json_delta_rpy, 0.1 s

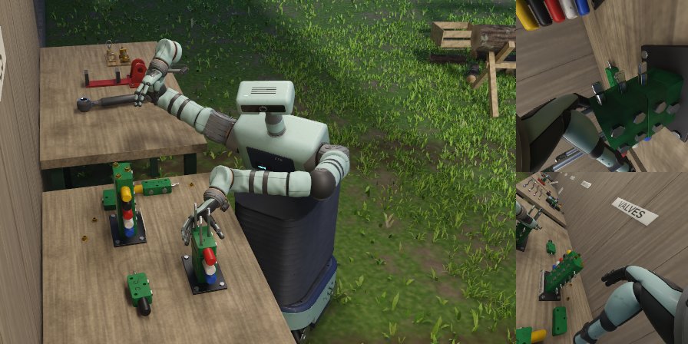R 423 -360 320, 33 0 -94, 94 0 33, 81, tips 12 -11 103, 20 89 104, 6 90 106. L 743 64 127, 63 63 -46, -70 71 1, 81, tips 13 11 103, 20 -89 104, 6 -90 105. Base. Camera 1904 800 1157, -77 -38 -51, -47 88 4

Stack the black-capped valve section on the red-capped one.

{"left": {"position": {"x": -9.2, "y": -9.0, "z": 7.4}}}
